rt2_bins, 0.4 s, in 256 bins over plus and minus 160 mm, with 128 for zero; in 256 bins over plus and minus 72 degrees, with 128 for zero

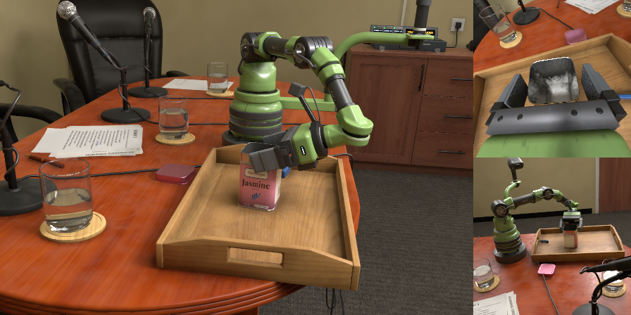R 342 48 864, -15 -92 -36, -99 16 1, 94. Camera 1222 101 1171, -93 -11 -34, -13 99 3

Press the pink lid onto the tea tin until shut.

0 132 93 159 152 134 126 0
